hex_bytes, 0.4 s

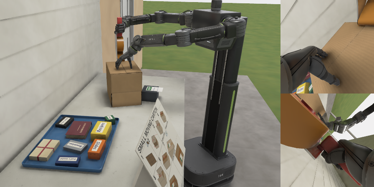R -181 294 1783, -78 6 -62, 62 17 -77, 0, tips 30 53 87, 16 27 65, 5 25 64, -7 22 63, -19 25 64. L -98 502 1602, -1 100 0, 100 1 4, 79, tips 14 6 104, 17 -84 105, 4 -87 105, -11 -85 102, -23 -84 88. Base. Camera 746, 1 40 92, 100 -1 0

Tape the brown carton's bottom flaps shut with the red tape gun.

7DD9098877FF84577CFFC80080080080080080080080080080080080080280180680080080080080080004D8008008008008008007F8817803800800800800800800800800800
